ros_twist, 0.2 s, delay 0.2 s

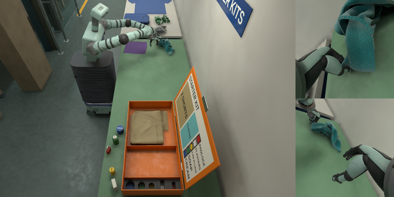R 658 0 183, 0 1 -100, 90 43 0, 60, tips 13 3 104, 18 75 105, 4 75 105. L 731 320 13, 0 0 -100, -93 -36 0, 0, tips 12 -29 105, 18 -43 106, 3 -41 106. Base. Camera 583 -1696 1238, 1 67 -74, 100 0 0

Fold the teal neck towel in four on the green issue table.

right_twist: {linear: {x: 0.002, y: 0.001, z: -0.001}, angular: {x: 0.00, y: 0.00, z: 0.00}}
right_gripper: {position: 0.060}
right_thumb: {thumb_x: 0.000, thumb_y: 0.000, thumb_z: 0.000}
right_index: {index_x: 0.000, index_y: 0.000, index_z: 0.000}
right_middle: {middle_x: 0.000, middle_y: 0.000, middle_z: 0.000}
left_twist: {linear: {x: -0.023, y: 0.003, z: 0.075}, angular: {x: 0.04, y: -0.02, z: -0.12}}
left_gripper: {position: 0.000}
left_thumb: {thumb_x: 0.000, thumb_y: 0.000, thumb_z: 0.000}
left_index: {index_x: 0.000, index_y: 0.000, index_z: 0.000}
left_middle: {middle_x: 0.000, middle_y: 0.000, middle_z: 0.000}
cmd_vel: {linear: {x: 0.000, y: 0.000}, angular: {z: 0.00}}
